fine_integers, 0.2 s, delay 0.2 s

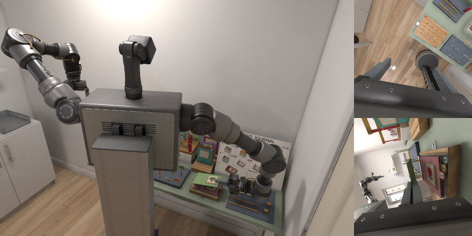R 289 -393 895, 33 93 -18, -5 -17 -98, 3. L 425 436 1292, 0 0 -100, 0 -100 0, 110. Base. Camera -719 -216 1797, 89 6 -45, 8 -100 3
28945,-39300,89484,-17308,2939,-2541,292,42483,43595,129169,-31415,-2,6,11000,0,0,0

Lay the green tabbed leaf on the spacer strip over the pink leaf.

28792,-39296,89100,-17115,2903,-2565,0,42477,43587,129179,-31416,-1,0,11000,25,-8,4
